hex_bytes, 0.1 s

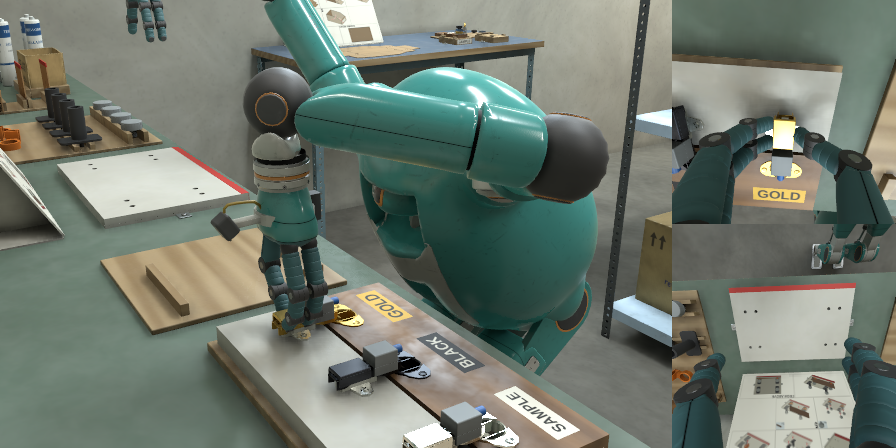R -369 156 1493, 0 100 0, 51 0 -86, 126, tips 0 -75 146, 12 74 147, -12 74 147. L -59 391 774, 2 100 -2, -51 2 86, 19, tips 0 18 145, 12 -18 146, -12 -18 147. Base. Camera 447, -1 35 94, 100 2 0

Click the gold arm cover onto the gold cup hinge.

80080080080080080000080080080080080080080080080080080282D800800800FC18007927A68008627C58008627C5800800800
